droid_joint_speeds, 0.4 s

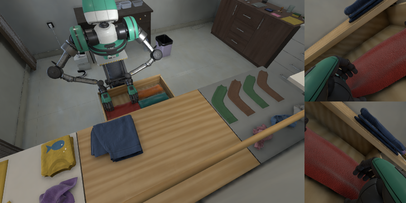R joints 46 57 -91 120 -20 -63 100, 422 -149 708, 30 3 -95, 95 1 30, 57, tips 15 11 124, 21 83 125, 4 83 125, -13 83 122, -28 84 109. L joints 45 38 -90 113 -19 -72 98, 425 36 708, 30 -9 -95, -95 -1 -31, 56, tips 15 -11 124, 21 -82 126, 4 -82 125, -12 -82 122, -28 -85 109. Torso joints 231. Base. Camera 1219 -129 1738, -55 25 -80, 41 91 1

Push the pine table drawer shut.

[0.07, 0.09, 0.05, 0.20, 0.26, -0.06, -0.16, 0.41, 0.000, 0.000, 0.000, 0.000, 0.000, 0.000, 0.000, 0.000, 0.000, 0.000, 0.000, 0.000, 0.000, 0.000, 0.000, 0.04, 0.06, 0.07, 0.20, 0.21, -0.10, -0.13, 0.41, 0.000, 0.000, 0.000, 0.000, 0.000, 0.000, 0.000, 0.000, 0.000, 0.000, 0.000, 0.000, 0.000, 0.000, 0.000, 0.000, 0.000, 0.000, 0.000]
